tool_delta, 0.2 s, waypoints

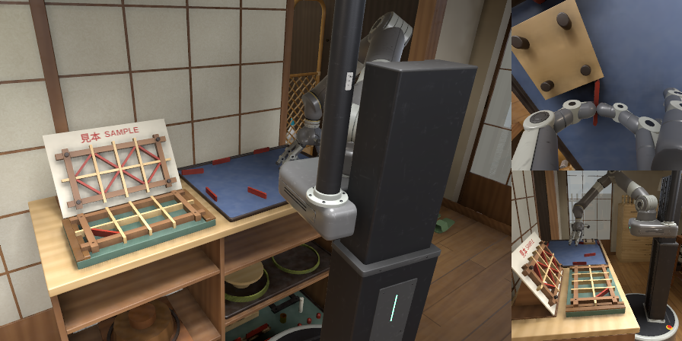R 230 606 1417, -4 100 -1, -99 -4 -16, 0, tips 0 -13 158, 30 115 165, 0 10 160, -30 114 165. Base. Camera 1432, 1 41 91, 100 -3 0

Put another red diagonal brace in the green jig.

R501501484t500506497i500496503m500489495r500498501 B500500500
